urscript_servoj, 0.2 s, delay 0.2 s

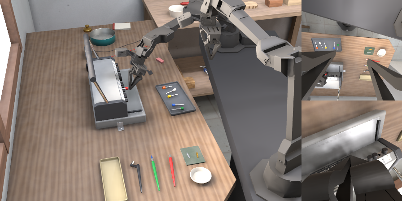R joints 45 51 44 -5 54 40, 551 -6 900, 42 31 -85, -17 95 27, 0. L joints 60 13 61 -2 107 60, 267 119 1121, 2 3 -100, 0 100 3, 66. Camera 500 1235 1753, -2 -80 -60, -100 4 -2
servoj([0.7779, 0.8949, 0.7665, -0.0880, 0.9376, 0.7011]) # right
rq_move(255) # right
servoj([1.0534, 0.2196, 1.0657, -0.0357, 1.8757, 1.0425]) # left
rq_move(0) # left

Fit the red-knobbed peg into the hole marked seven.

servoj([0.7606, 0.9512, 0.6567, -0.0762, 0.9817, 0.6801]) # right
